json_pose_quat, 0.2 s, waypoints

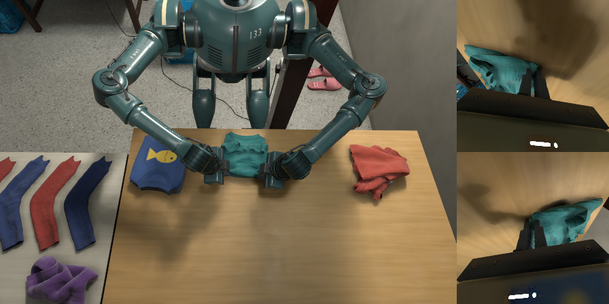R 473 -30 20, -18 36 -91, -98 0 20, 8. L 485 90 21, -23 -31 -92, 97 -14 -20, 8. Base. Camera 804 -35 859, -43 2 -90, 1 100 2
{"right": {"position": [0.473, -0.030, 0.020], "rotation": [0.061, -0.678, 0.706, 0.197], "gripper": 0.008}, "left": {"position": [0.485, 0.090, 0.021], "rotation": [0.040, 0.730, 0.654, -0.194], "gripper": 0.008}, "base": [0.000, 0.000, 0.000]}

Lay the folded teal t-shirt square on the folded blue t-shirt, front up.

{"right": {"position": [0.472, -0.030, 0.016], "rotation": [0.059, -0.678, 0.706, 0.197], "gripper": 0.005}, "left": {"position": [0.484, 0.091, 0.018], "rotation": [0.037, 0.730, 0.655, -0.193], "gripper": 0.006}}
